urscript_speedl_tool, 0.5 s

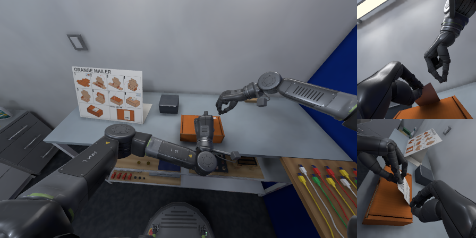R 213 407 434, -13 99 5, -91 -14 40, 0, tips 15 42 124, 24 50 125, 6 50 125, -10 42 60, -21 41 54. L 141 405 383, 26 49 83, 12 84 -53, 0, tips 14 -39 124, 23 -48 125, 5 -51 124, -10 -43 56, -22 -42 51. Base. Head 1 45. Camera 1401, 0 73 69, 100 0 0

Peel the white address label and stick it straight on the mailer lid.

speedl(in_tool([0.004, 0.033, 0.027, 0.00, 0.00, 0.00]), a=5) # right
rq_move(254) # right
set_thumb([0.000, 0.000, 0.000]) # right
set_index([0.000, 0.000, 0.000]) # right
set_middle([0.000, 0.000, 0.000]) # right
set_ring([0.000, 0.000, 0.000]) # right
set_little([0.000, 0.000, 0.000]) # right
speedl(in_tool([-0.014, 0.065, 0.014, 0.00, 0.00, 0.00]), a=5) # left
rq_move(255) # left
set_thumb([0.000, 0.000, 0.000]) # left
set_index([0.000, 0.000, 0.000]) # left
set_middle([0.000, 0.000, 0.000]) # left
set_ring([0.000, 0.000, 0.000]) # left
set_little([0.000, 0.000, 0.000]) # left
set_base([0.000, 0.000, 0.000])
set_head([0.00, 0.00])
